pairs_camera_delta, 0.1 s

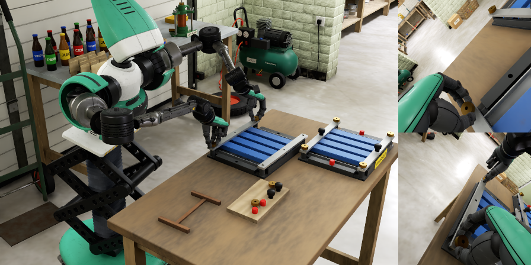R 48 38 1868, 0 89 46, 59 -37 72, 16, tips 15 31 124, 24 61 125, 7 63 125, -9 41 58, -21 41 52. L 227 -63 2063, 0 89 45, -79 28 -54, 16, tips 18 -32 124, 23 -63 125, 6 -63 125, -9 -41 57, -21 -40 52. Base. Camera 940, 0 -89 -45

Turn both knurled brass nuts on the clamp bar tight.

R: position x=+1 y=+2 z=-1 rotation rx=+0.1 ry=+16.6 rz=+8.5 grip=-15 thumb thumb_x=+4 thumb_y=+31 thumb_z=-13 index index_x=-3 index_y=-14 index_z=-5 middle middle_x=-2 middle_y=-18 middle_z=-8 ring ring_x=-1 ring_y=+1 ring_z=-1 little little_x=+0 little_y=+0 little_z=-1 | L: position x=+1 y=+1 z=+1 rotation rx=+0.1 ry=+17.0 rz=+8.7 grip=-15 thumb thumb_x=-1 thumb_y=-29 thumb_z=-12 index index_x=-2 index_y=+14 index_z=-5 middle middle_x=+0 middle_y=+15 middle_z=-7 ring ring_x=-1 ring_y=-1 ring_z=-1 little little_x=+0 little_y=+0 little_z=+0 | base forward=+0 left=+0 turn_left=+0.0
